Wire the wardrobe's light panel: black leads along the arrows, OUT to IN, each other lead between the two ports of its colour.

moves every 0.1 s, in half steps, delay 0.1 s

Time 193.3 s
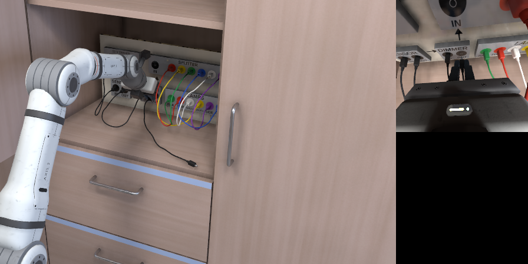C525 R464643620525567570594501466011e426588491

R501500506
R503500509
R504500515
R506500516501500498500
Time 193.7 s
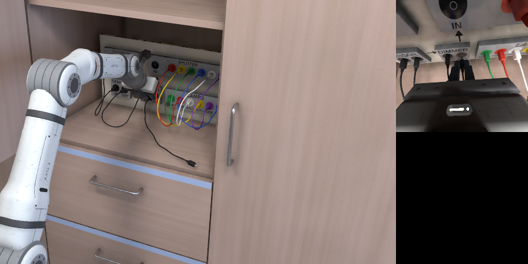C525 R465644622525567570594501466011e426589492

R506500516
R506502516
R504504515
R504504512
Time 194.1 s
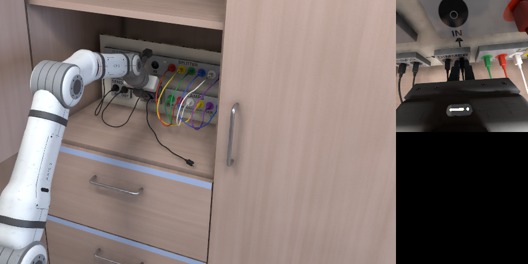C525 R466643624526566570594500466011e427590495

hold
R504504512503498499500
hold
hold
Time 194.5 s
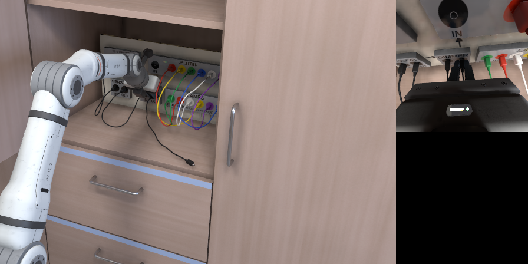C525 R466643624525566570594500466011e427591495

R501502506
R498500499500500500500
hold
hold
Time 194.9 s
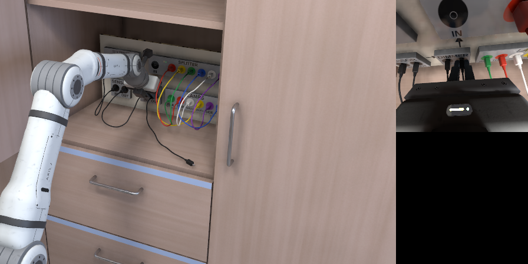C525 R466643624525566570594500466011e427590495

R498500499500500500510
R498500499500500500509
hold
hold
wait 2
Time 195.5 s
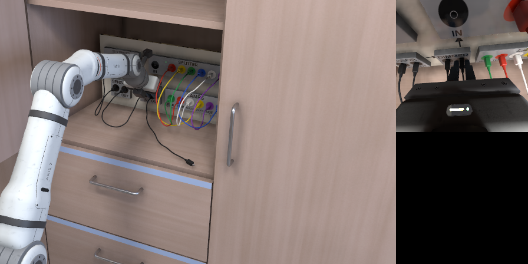C525 R466643624526566570594500466018e427590495

hold
hold
R499494497
R497488493
R494480484
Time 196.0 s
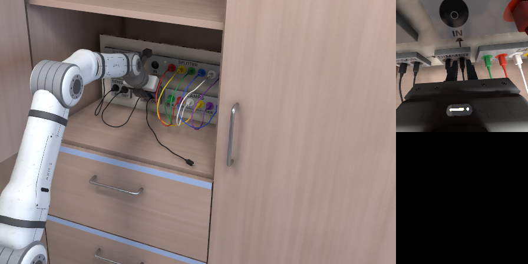C525 R465643624525566570594500466020e427590494

R492474477
R482474466500506500500
R473482455500516500500
R464492439500526500500
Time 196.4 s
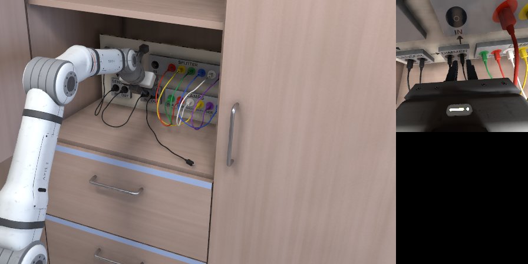C525 R463638618528566570593500463020e425587489

R461502427500534500500
R461508419499538502500
R466512418499540502500
R480512416500540500500
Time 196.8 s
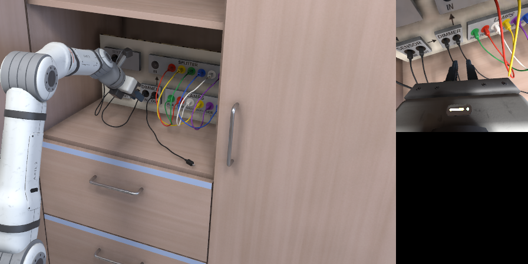C525 R455639602543566561581501441020e418581478

R490512416498542499500
R504512417500542500500
R514514420500542500500
R529514420499540502500
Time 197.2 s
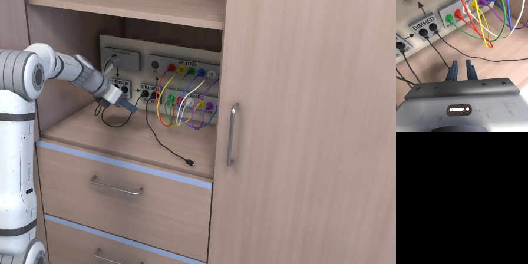C525 R454641585560566546560501420020e414578470

R537514426499540502500
R547516428499542502500
R555516434498542499500
R562514436498540499500
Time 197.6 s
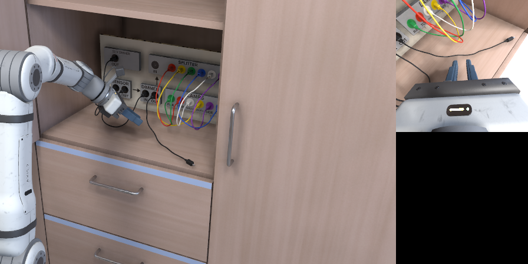C525 R463645569570567526534502406020e414577466

R564514439500540500500
R567514442500540500500
R569516443500540500500
R569514443499540502500
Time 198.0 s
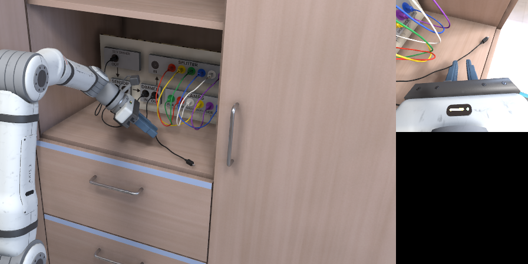C525 R477648557574567505506501400020e417577468

R567514442499540502500
R565514445498538499500
R557512449498536499500
R542508461500526500500
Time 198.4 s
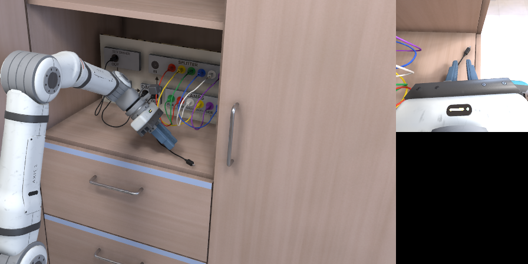C525 R491651545572567484477501403020e421579472

R527506475500516500500
R512500489
R504500498
hold
